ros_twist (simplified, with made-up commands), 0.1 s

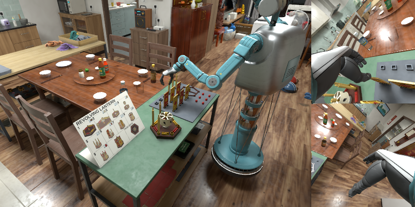R 460 -109 691, 0 0 -100, 100 0 0, 96, tips 15 -12 123, 21 106 124, 4 106 125. L 462 532 214, 3 7 -100, -57 -82 -8, 32, tips 15 -23 124, 22 -71 126, 4 -71 125. Base. Camera -550 1433 927, 65 -51 -55, -62 -79 0

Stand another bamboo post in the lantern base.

right_twist: {linear: {x: 0.000, y: 0.000, z: 0.000}, angular: {x: 0.00, y: 0.00, z: 0.00}}
right_gripper: {position: 0.096}
right_thumb: {thumb_x: 0.000, thumb_y: 0.000, thumb_z: 0.000}
right_index: {index_x: 0.000, index_y: 0.000, index_z: 0.000}
right_middle: {middle_x: 0.000, middle_y: 0.000, middle_z: 0.000}
left_twist: {linear: {x: 0.150, y: -0.180, z: -0.009}, angular: {x: -0.03, y: 0.04, z: 0.00}}
left_gripper: {position: 0.033}
left_thumb: {thumb_x: 0.000, thumb_y: 0.000, thumb_z: 0.000}
left_index: {index_x: 0.000, index_y: 0.000, index_z: 0.000}
left_middle: {middle_x: 0.000, middle_y: 0.000, middle_z: 0.000}
cmd_vel: {linear: {x: 0.000, y: 0.000}, angular: {z: 0.00}}
